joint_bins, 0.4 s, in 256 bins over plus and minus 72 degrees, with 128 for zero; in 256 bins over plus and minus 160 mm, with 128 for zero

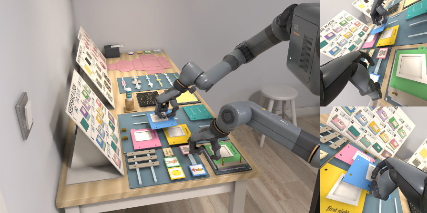R joints 29 48 -53 107 18 -62 61, 586 -144 54, 3 1 -100, 100 7 3, 0, tips 17 36 108, 25 54 110, 6 44 69, -13 41 61. L joints -4 38 -32 128 19 -64 17, 447 130 46, 0 -2 -100, -87 50 -1, 34, tips 17 -12 111, 27 -81 113, 6 -44 75, -13 -40 66. Torso joints 691. Base. Camera 515 1028 649, 7 -90 -42, -100 -6 -3

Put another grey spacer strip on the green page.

128 128 128 128 128 128 128 0 129 129 127 128 126 127 128 128 127 128 129 127 142 100 126 104 90 107 169 90 128 128 128 128 128 128 128 128 128 128 128 128 128 128 128 128
